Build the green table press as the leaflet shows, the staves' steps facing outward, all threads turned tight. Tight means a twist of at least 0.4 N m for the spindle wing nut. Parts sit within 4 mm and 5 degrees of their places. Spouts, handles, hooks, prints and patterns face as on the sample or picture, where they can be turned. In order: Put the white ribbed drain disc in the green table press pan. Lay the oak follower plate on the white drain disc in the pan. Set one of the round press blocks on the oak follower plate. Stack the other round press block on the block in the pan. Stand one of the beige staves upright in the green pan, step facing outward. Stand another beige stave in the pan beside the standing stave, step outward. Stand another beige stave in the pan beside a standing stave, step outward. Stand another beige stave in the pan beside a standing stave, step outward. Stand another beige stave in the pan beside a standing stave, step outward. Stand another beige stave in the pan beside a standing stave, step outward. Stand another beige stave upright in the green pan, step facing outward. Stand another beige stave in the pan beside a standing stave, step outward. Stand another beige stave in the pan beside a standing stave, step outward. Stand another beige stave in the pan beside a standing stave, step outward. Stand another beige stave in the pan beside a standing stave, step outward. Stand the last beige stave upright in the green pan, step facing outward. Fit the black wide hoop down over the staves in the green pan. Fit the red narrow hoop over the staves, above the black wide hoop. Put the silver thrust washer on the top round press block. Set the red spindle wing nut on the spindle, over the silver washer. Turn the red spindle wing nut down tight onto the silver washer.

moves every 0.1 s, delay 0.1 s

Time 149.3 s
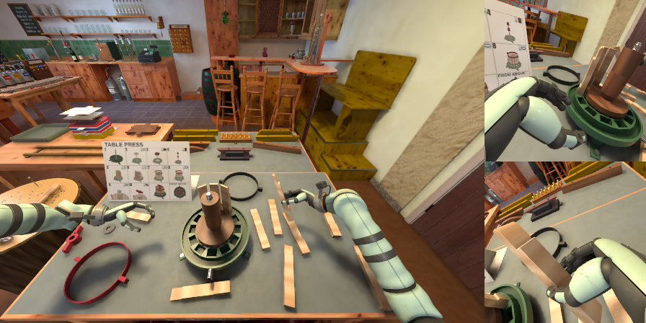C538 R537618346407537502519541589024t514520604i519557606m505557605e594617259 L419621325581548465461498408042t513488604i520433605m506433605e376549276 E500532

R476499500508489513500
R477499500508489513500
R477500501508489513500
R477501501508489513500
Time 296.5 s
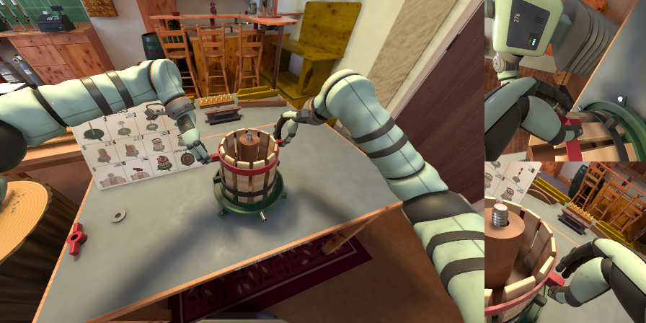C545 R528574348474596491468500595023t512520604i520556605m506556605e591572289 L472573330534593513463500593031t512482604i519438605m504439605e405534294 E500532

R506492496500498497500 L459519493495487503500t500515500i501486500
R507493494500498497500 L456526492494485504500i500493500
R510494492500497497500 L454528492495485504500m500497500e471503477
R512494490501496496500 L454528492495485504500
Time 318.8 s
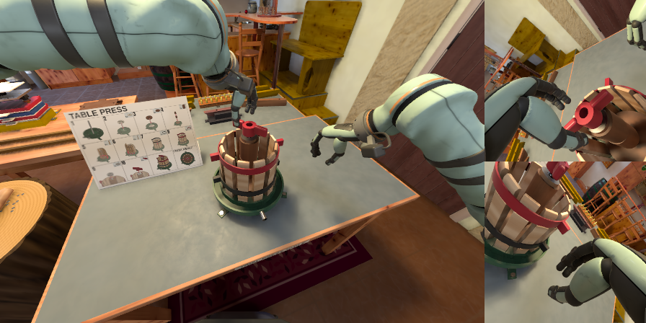C545 R551572326500600500449500586023t512521604i520557605m506557605e612567273 L499549338502600508452508413048t513491605i520430605m505431605e416507288 E500532

L491499498504483498500
L492499497504483497500
L492500497504483497500
L493500498504485498500
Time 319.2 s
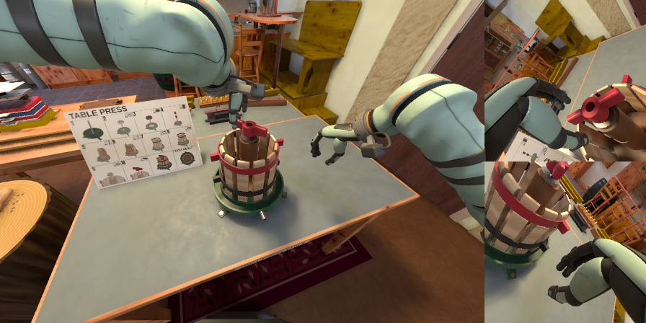C545 R551572326500600500449500586023t512521604i520557605m506557605e612567273 L496548337503599516477516404048t513491605i520430605m505431605e416501284 E500532

L494500499503488499500
L495500499502492499500
L496500500501494499500
hold
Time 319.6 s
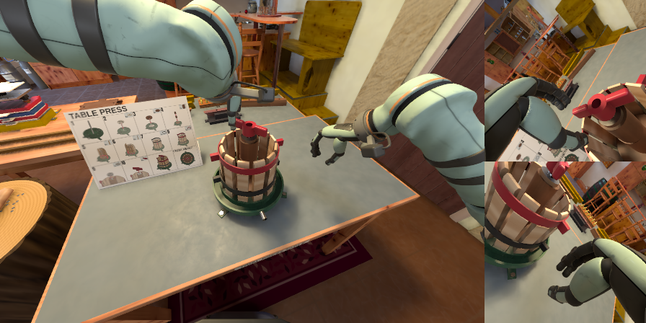C545 R551572326500600500449500586023t512521604i520557605m506557605e612567273 L494548336502598521493521402048t513491605i520430605m505431605e418497282 E500532

hold
hold
Lt503498500i500497500m500499501
Lt525484499i501484498m500492501
Lt543465488i502469491m500469499
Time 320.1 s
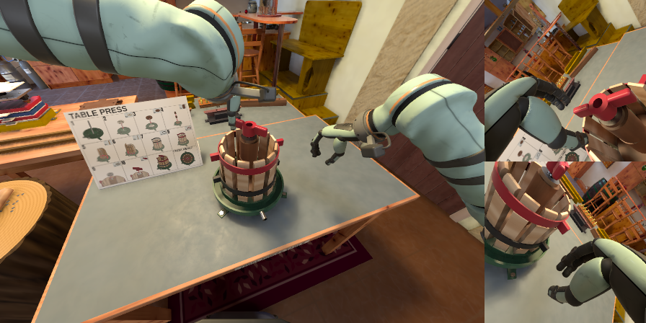C545 R551572326500600500449500586023t512521604i520557605m506557605e612567273 L494548336502598521495521402049t515491605i520429605m505430605e419497282 E500532

Lt543447473i502460483m499452489
Lt519439462i501467482m499451481
Lt493449466
Lt484468478i500492493
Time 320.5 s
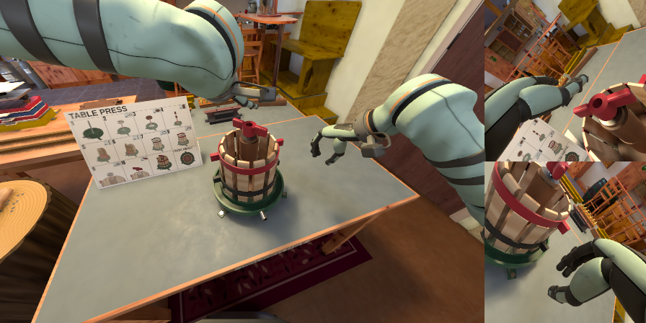C545 R551572326500600500449500586023t512521604i520557605m506557605e612567273 L494548336502598521495521402039t563435577i522387589m504379594e419497282 E500532

Lt489487491i499500500m499497497
Lt496503502i495518514m499519513
Lt495517510i492546522m499561515
Lt487530511i493566518m501586488
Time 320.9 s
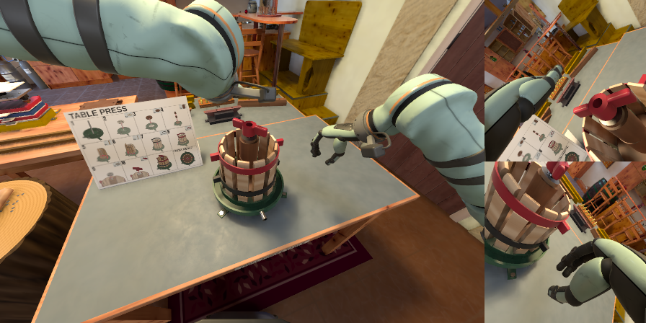C545 R551572326500600500449500586023t512521604i520557605m506557605e612567273 L494548336502598521495521402017t548416565i519391593m503382596e419497282 E500532

Lt477538504i497560507m502570463
Lt476534496m502535460
Lt482522495
hold
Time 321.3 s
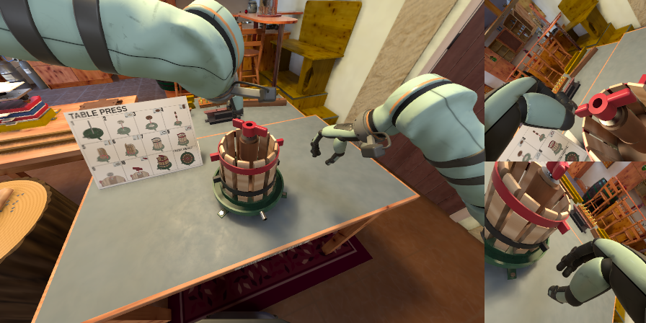C545 R551572326500600500449500586023t512521604i520557605m506557605e612567273 L494548336502598521495521402000t526454571i514456606m505463567e419497282 E500532

Lt495505499i501504499m500500497
L499505501t498503499
L499513501t499501499i500501500
L500518501t499501499i500501500
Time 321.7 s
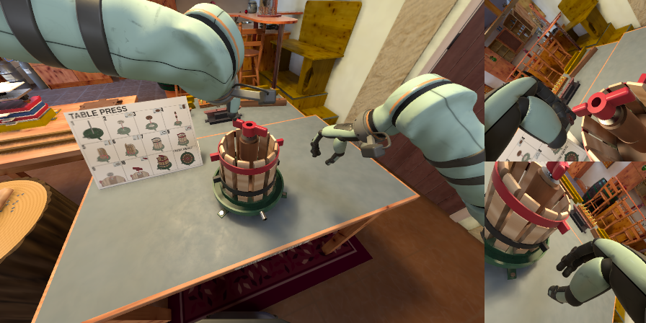C545 R551572326500600500449500586023t512521604i520557605m506557605e612567273 L494549336502598521495521402000t519462568i515460605m505463563e419497282 E500532

L500520501
L500516509500500501500
L501508523
L508502528
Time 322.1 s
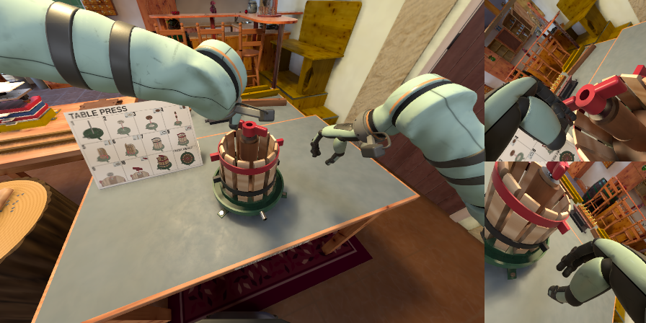C545 R551572326500600500449500586023t512521604i520557605m506557605e612567273 L494556339501598521494521402000t518463568i515460604m505463563e420500285 E500532

L518501525
L526502516
L531502503i499498501
L528501490i499497501
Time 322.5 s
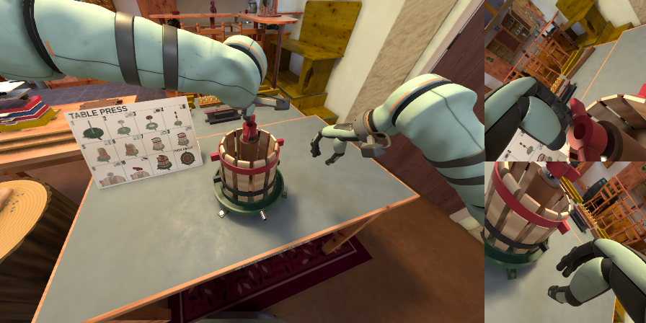C545 R551572326500600500449500586023t512521604i520557605m506557605e612567273 L504557347501598520494520402000t518463568i515461604m505463563e429504289 E500532

L521500479
L510501472e516484490
L497501469
L485501473i500502499
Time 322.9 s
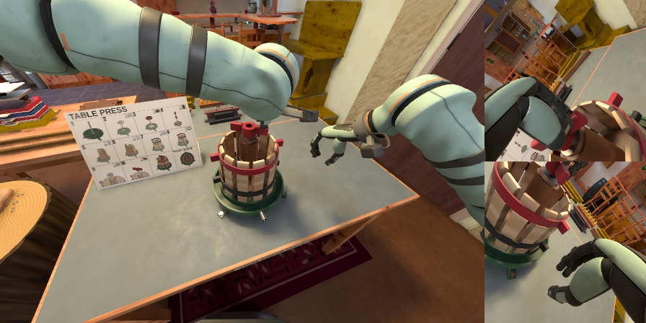C545 R551572326500600500449500586023t512521604i520557605m506557605e612568273 L511557337501598521494521402000t518463568i514457606m505463563e437501288 E500532

L474502481i500503499
L469501493
L467501506499500500500i501505498
L472501518i500503499
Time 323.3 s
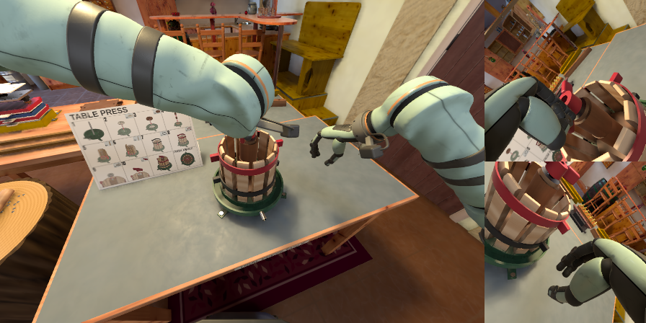C545 R551572326500600500449500586023t512521604i520557605m506557605e612568273 L500558330501598521494521402000t518463568i514459605m505463563e428497285 E500532

L481501527i500503499
L493502532
L506502532i500499500
L518502526i499497501
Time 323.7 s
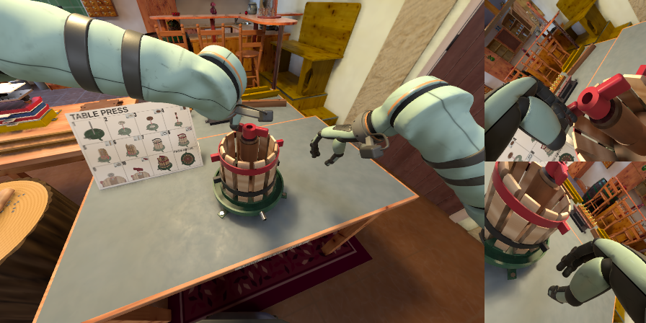C545 R551572326500600500449500586023t512521604i520557605m506557605e612568273 L495558342501598520494521402000t518463568i515464603m505463563e421502286 E500532

L527502517
L530501505i499494502
L529501491
L522501480
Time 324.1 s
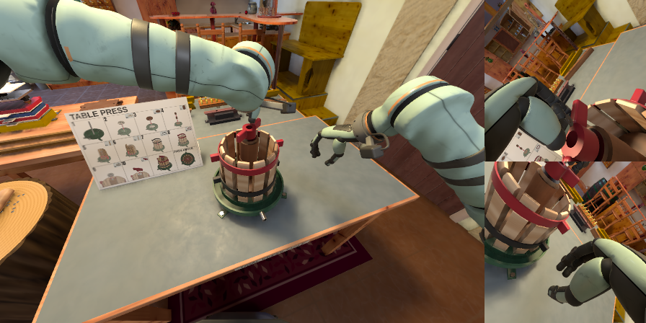C545 R551572326500600500449500586023t512521604i520557605m506557605e612568273 L507558346501598520494520402000t518463568i514460605m505463563e432504290 E500532

L511501472i499496501
L498501470i499496501
L486501472i500499500
L476501480i500503499e489487489
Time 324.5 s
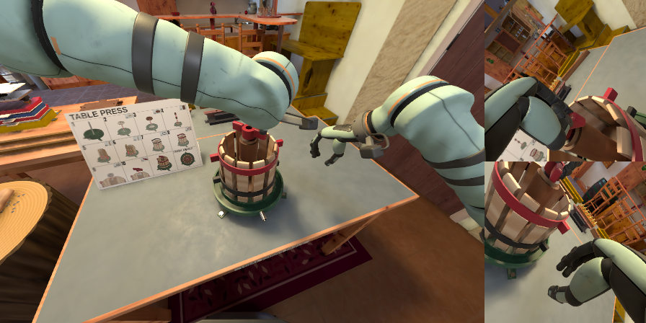C545 R551572326500600500449500586023t512521604i520557605m506557605e612568273 L510558334501598521494521402000t518463568i513452606m505463563e436500288 E500532

L469501492i501505499e482491491
L468501505i501505499
L471501517i501507498
L480502526i501505498
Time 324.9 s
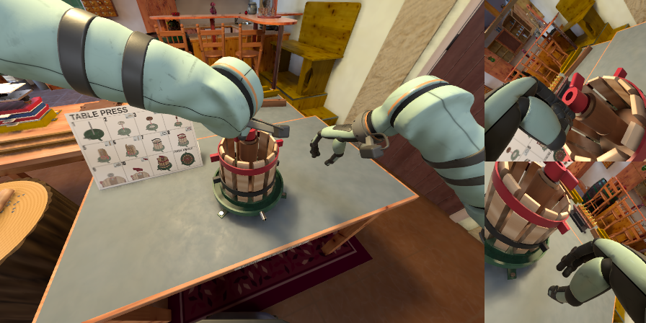C545 R551572326500600500449500586023t512521604i520557605m506557605e612568273 L498559332501598521494521402000t518463568i514458605m505463563e425498285 E500532

L491502532i500502499
L504502532i500501499
L517502527
L525502518
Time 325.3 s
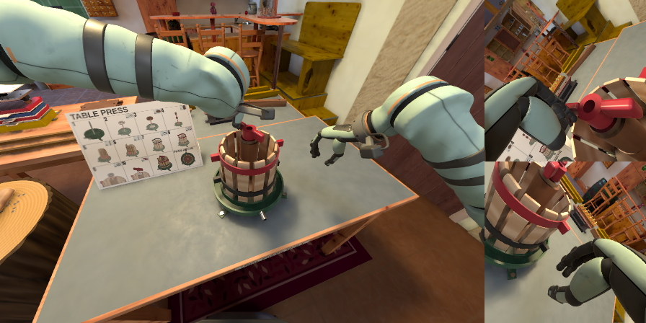C545 R551572326500600500449500586023t512521604i520557605m506557605e612568273 L497559344501598520494520402000t518463568i515464602m505463563e423503288 E500532

L530501506
L528501495
L521501487
L513500484
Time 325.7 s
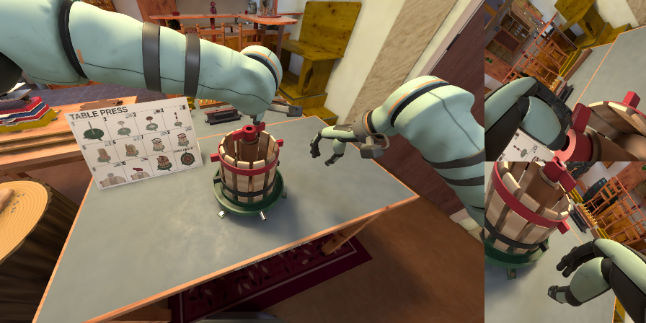C545 R551572326500600500449500586023t512521604i520557605m506557605e612568273 L509559345501598520494520402000t518463568i515462603m505463563e434505290 E500532

L507500484i501505498
L504501487i502510496
Li503514495
L502501496i503517493
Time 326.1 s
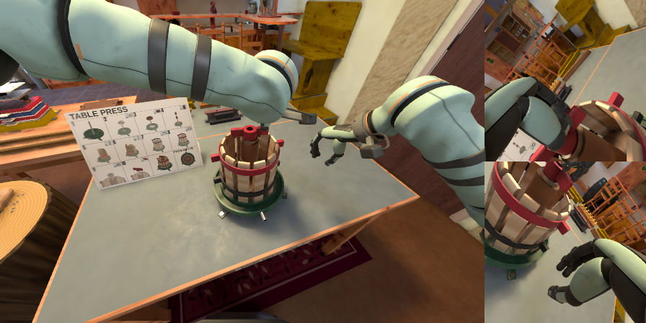C545 R551572326500600500449500586023t512521604i520557605m506557605e612568272 L512559340501598521495521402000t518463568i514452606m505463563e438502289 E500532

Li502519493
Li501520492
Li501520492
L500501498i502521491
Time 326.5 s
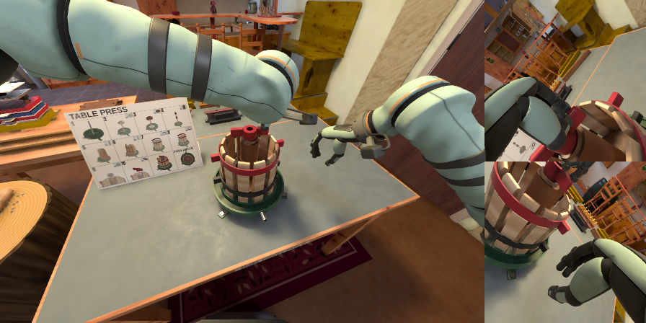C545 R551572326500600500449500586023t512521604i520557605m506557605e612568272 L512559340501598521495521402000t518463568i514453607m505463563e438502288 E500532

L498500502
L496497506
L494492509i504519492
L490486508
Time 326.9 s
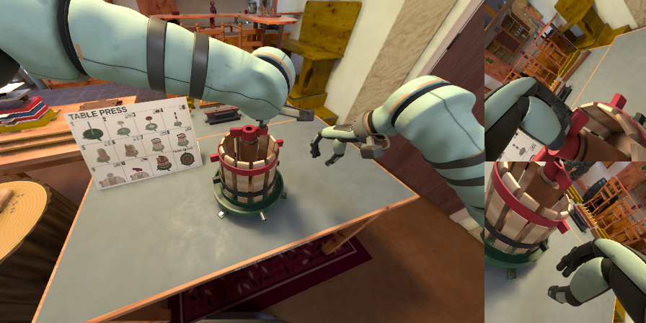C545 R551572326500600500449500586023t512521604i520557605m506557605e612568272 L511558342501598521494521402000t518463568i515461604m505463563e437503289 E500532

L485481505i503512494
L477480499i503510494
L469483493i500499501e481486487
L462488489i499494503e473486484
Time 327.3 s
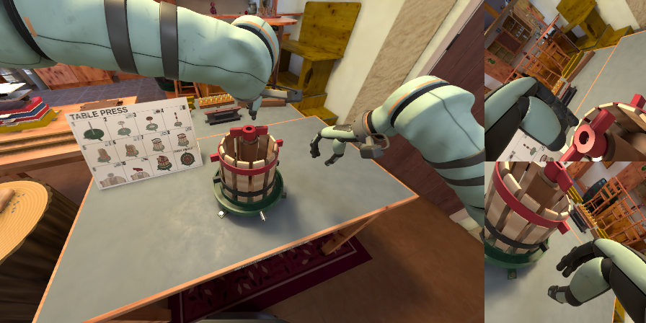C545 R551572326500600500449500586023t512521604i520557605m506557605e612568273 L503550343501598521494521402000t518464568i517472599m505463563e431501288 E500532

L455493486i499493504
L450498483i499495502
L449503483i499496501
L453505484i499498501
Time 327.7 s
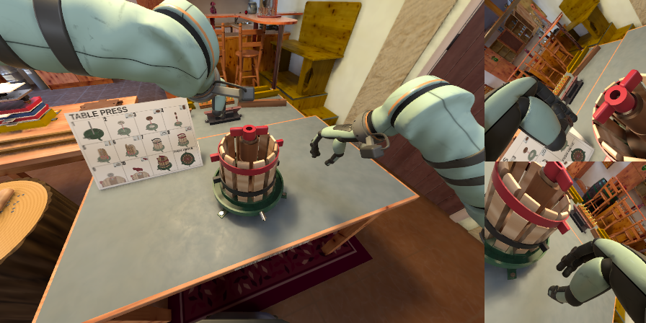C545 R551572326500600500449500586023t512521604i520557605m506557605e612568273 L484547335502598521494521402000t518463568i515462604m505463563e412498280 E500532

L460506486i499499500
L469506489
L479505492i500498501
L488504495i500499501
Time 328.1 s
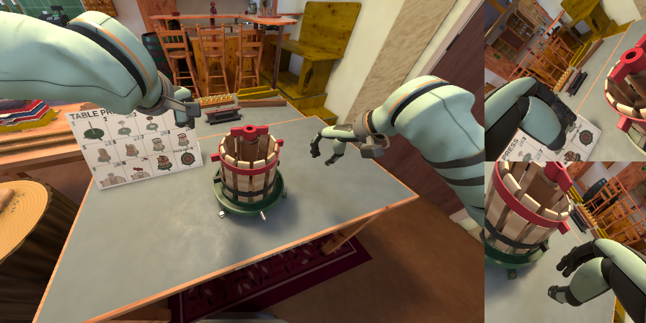C545 R551572326500600500449500586023t512521604i520557605m506557605e612568273 L469549329501598521494521402000t518463568i515461604m505463563e396501272 E500532

hold
hold
Li500499500
hold
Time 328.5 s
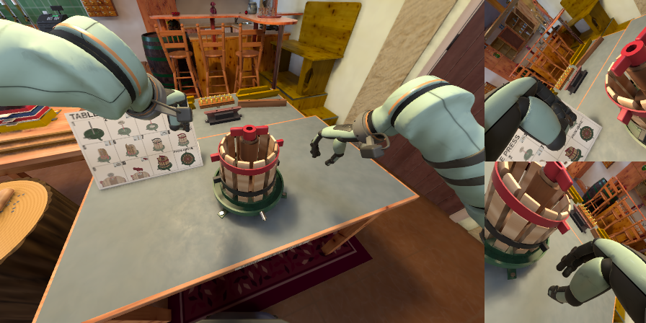C545 R551572326500600500449500586023t512521604i520557605m506557605e612568273 L467550328501598521494521402000t518463568i515461604m505463563e393502270 E500532

Lt500500501i499496501
Lt499501513i499484504m500500509
Lt497515531i500467504m499488529
Lt496538535i501460501m499463540
Lt496544524i504467498m500451533
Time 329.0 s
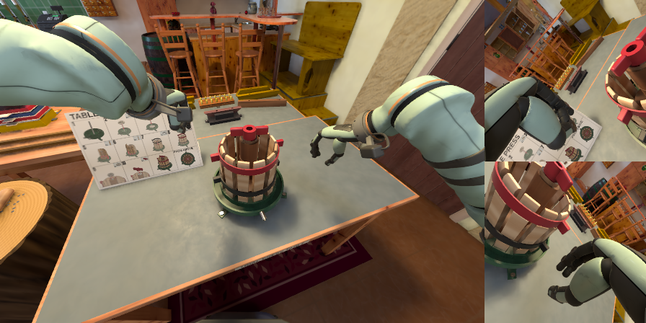C545 R551572326500600500449500586023t512521604i520557605m506557605e612568273 L467550328501598521494521402004t516467587i514442608m504460581e393502270 E500532

Lt498536509i505475496m501458516
Lt499519499m502476502
Li503490497m501490499
hold
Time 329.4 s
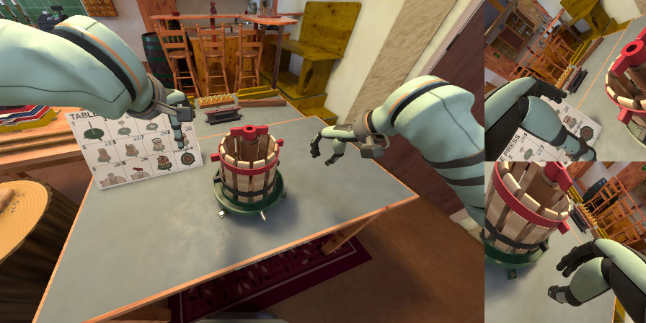C545 R551572326500600500449500586023t512521604i520557605m506557605e612568273 L467550328501598521494521402081t513509604i519413605m505413605e394502270 E500532

Lm500498500
Lt500501500
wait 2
Rt500498500i500501500m500502500
Rt500493500i500507500m500507500
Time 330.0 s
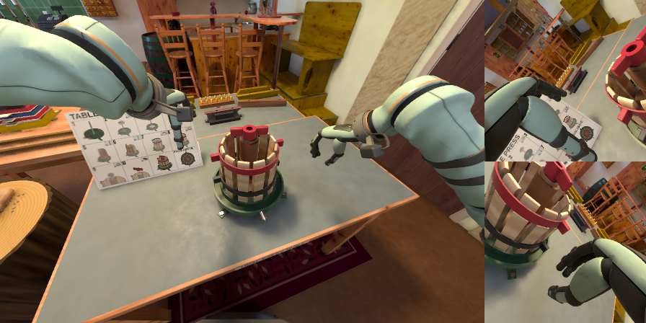C545 R551572326500600500449500586023t512521604i520557605m506557605e612568273 L467550328501598521494521402081t513511603i520413605m505410605e394502270 E500532

Rt500487500i500513500m500513500
Rt500483500i500517500m500517500
Rt500481500i500518500m500518500
Rt500481500i500518500m500518500
